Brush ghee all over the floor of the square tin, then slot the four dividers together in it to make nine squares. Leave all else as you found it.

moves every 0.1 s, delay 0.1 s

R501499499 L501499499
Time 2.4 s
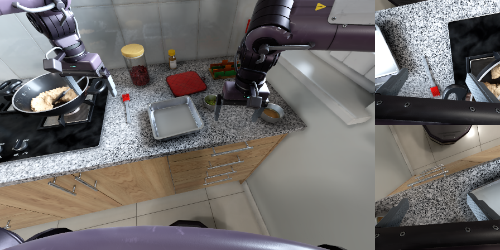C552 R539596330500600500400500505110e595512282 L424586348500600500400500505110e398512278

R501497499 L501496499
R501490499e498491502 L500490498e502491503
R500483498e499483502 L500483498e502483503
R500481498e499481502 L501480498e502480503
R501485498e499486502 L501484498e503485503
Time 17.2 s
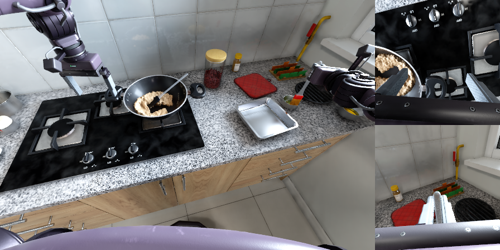C552 R616578379517523596598500482013e631550240 L424586348500600500400500505110e397511279

R432500501500477500500
R434499501500478500500
R439501500500480500500
R453500499500484500500
R469499499500489500500
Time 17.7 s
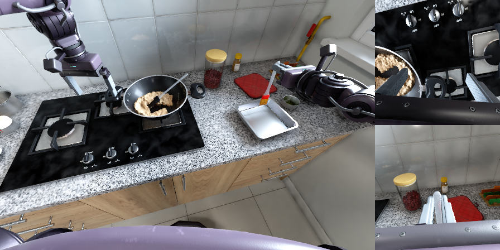C552 R580579380476523594597500524013e630547247 L424586348500600500400500505110e398511279

R485499499
hold
R500499498
hold
R501500499500499501500
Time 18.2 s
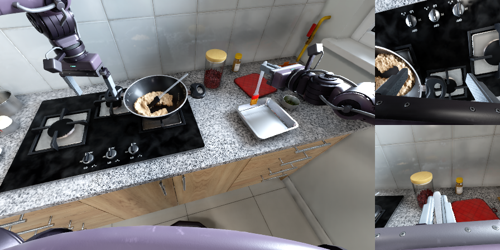C552 R571579380467523592594500534013e629546250 L424586348500600500400500505110e397511279

R502505502500499502500
R504513504499500503500
R506521506499500504500
R507526506499500505500
R504523503499500504500
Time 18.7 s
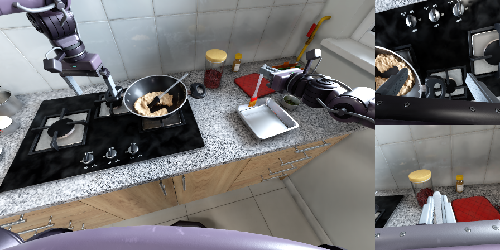C552 R573585382465523591594505534013e629547252 L424586348500600500400500505110e398511279

R502516500
R500508499
hold
hold
hold
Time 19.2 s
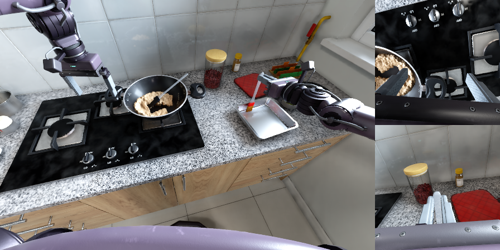C552 R574593383465522591594508534013e628549255 L424586348500600500400500505110e397511279

hold
hold
hold
R500500499
R507501501
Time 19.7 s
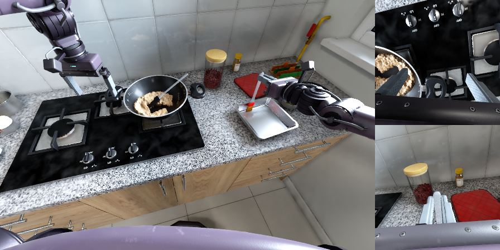C552 R574593383465522591594508534013e628549255 L424586348500600500400500505110e398511279

R517501505
R531501510
R544501514
R546502514
R539502511
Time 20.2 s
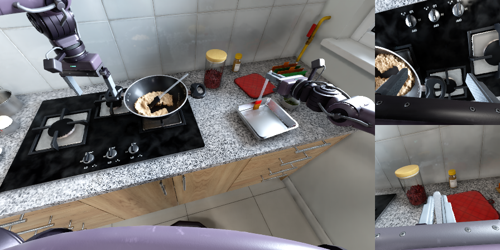C552 R587593388464522591593509535013e628550255 L424586348500600500400500505110e398512279

R519502504
R495502494
R474502484
R459502476
R456502476
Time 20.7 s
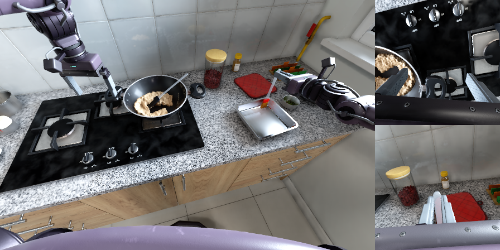C552 R591593388465522591594508534013e628550254 L424586348500600500400500505110e397511279

R464502480
R483502488
R508502497
R530502504
R547502508
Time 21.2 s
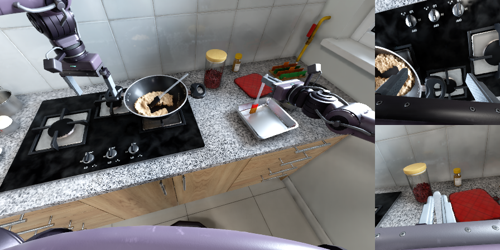C552 R581593381464522591593509535013e630551250 L424586348500600500400500505110e398511279

R549503508
R541503507
R521503501
R496503492
R474502483
